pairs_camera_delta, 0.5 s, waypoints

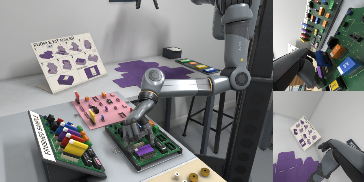R 64 -498 1378, 0 91 41, -96 -11 26, 96, tips 17 -13 122, 29 106 123, 6 107 125, -18 107 121. L 17 168 720, 28 95 -15, 80 -14 58, 36, tips 17 -10 124, 27 -82 125, 6 -44 74, -13 -40 66. Base. Camera 1342, 0 -91 -41

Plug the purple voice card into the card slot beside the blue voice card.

R: position x=+0 y=+0 z=+0 | L: position x=+0 y=+2 z=+1 grip=-5 thumb thumb_x=+0 thumb_y=-4 thumb_z=+0 index index_x=+0 index_y=+4 index_z=+0 middle middle_x=+0 middle_y=+0 middle_z=+0 | base forward=+0 left=+0 turn_left=+0.0
